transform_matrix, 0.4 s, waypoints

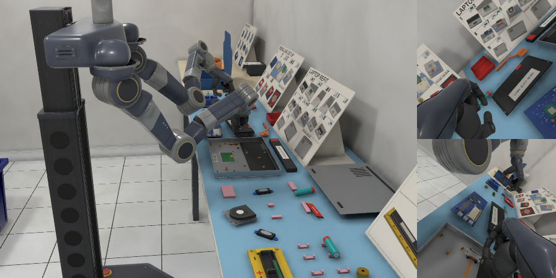R 466 199 53, 0 14 -99, 1 99 14, 0, tips 17 40 106, 19 51 108, 7 44 68, -10 40 61, -22 40 55. L 461 503 111, 0 -1 -100, -98 18 0, 4, tips 18 -33 106, 19 -61 108, 6 -43 74, -10 -40 66, -22 -39 60. Base. Camera 219 -1321 620, 9 93 -36, 100 -10 0
right matrix: -1.000 0.014 0.002 0.466 0.014 0.989 0.144 0.199 0.000 0.144 -0.990 0.053; gripper: 0.000; thumb: 0.017 0.040 0.106; index: 0.019 0.051 0.108; middle: 0.007 0.044 0.068; ring: -0.010 0.040 0.061; little: -0.022 0.040 0.055
left matrix: -0.178 -0.984 -0.003 0.461 -0.984 0.178 -0.009 0.503 0.009 0.002 -1.000 0.111; gripper: 0.004; thumb: 0.018 -0.033 0.106; index: 0.019 -0.061 0.108; middle: 0.006 -0.043 0.074; ring: -0.010 -0.040 0.066; little: -0.022 -0.039 0.060
base: 0.000 0.000 0.000

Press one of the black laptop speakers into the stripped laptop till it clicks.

right matrix: -1.000 0.014 0.000 0.465 0.014 0.990 0.143 0.199 0.002 0.143 -0.990 0.074; thumb: 0.018 0.043 0.105; index: 0.020 0.048 0.106; middle: 0.006 0.044 0.067; ring: -0.010 0.041 0.060; little: -0.021 0.040 0.054
left matrix: -0.178 -0.984 -0.003 0.461 -0.984 0.178 -0.009 0.503 0.009 0.001 -1.000 0.111; ring: -0.010 -0.041 0.065; little: -0.021 -0.039 0.059
